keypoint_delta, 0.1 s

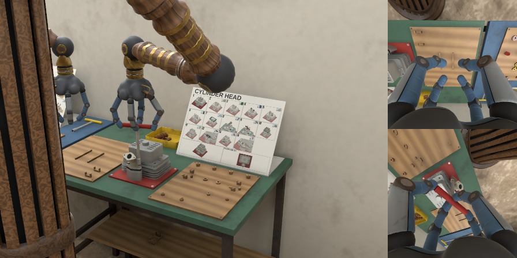R -205 587 1540, 0 100 0, -98 0 21, 103, tips 0 -61 178, 14 0 178, 0 62 178, -13 0 178. L -494 618 1709, 0 100 0, -96 0 -28, 46, tips 0 33 179, 33 0 179, 0 -33 179, -33 0 179. Base. Camera 807, 0 36 93, 100 0 0

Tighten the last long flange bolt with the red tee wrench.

R500500500487500539512500461t501530491i466500475m501459487r531500477 L500500500496500498504500501t500500500i501500500m500500500r500500500 B500500500
